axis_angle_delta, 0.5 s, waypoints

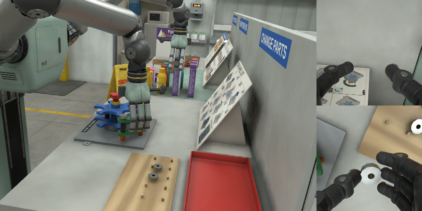R 517 -186 119, 2 -1 -100, 50 -87 2, 22, tips 0 -19 144, 23 18 146, 0 21 147, -23 17 146. L 588 326 215, 0 -1 -100, 0 100 -1, 41, tips 0 30 145, 23 -102 129, 0 -28 146, -23 -100 131. Base. Camera 704 -1021 495, -13 93 -34, 98 16 6

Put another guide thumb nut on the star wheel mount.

right position: -1.3 10.8 2.7; rotation: -0.02 0.00 1.00 21.7; gripper: 0.7; thumb: 0.0 0.4 -0.2; index: 0.0 0.0 0.0; middle: 0.0 -0.7 -0.2; ring: 0.0 0.0 0.0
left position: 0.0 0.1 0.0; rotation: -0.99 -0.10 -0.07 0.1; gripper: 4.1; thumb: 0.0 0.0 0.0; index: 0.0 0.1 0.0; middle: 0.0 0.0 0.0; ring: 0.0 -0.3 -0.3
base: 0.0 0.0 0.0
